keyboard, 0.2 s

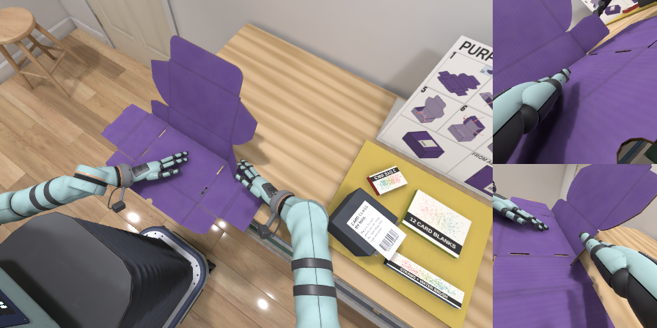R 5 610 158, -49 87 -2, -27 -13 95, 25, tips 47 87 62, 21 121 81, 3 129 85. L -221 674 222, 42 91 -5, -69 28 -66, 26, tips 46 -87 63, 23 -120 81, 3 -132 82. Base. Camera 1440, 1 93 38, 100 -1 0

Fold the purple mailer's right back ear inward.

R> a26 r10 s2 k1 e1 x1 thumb 2 -1 0 L> x15
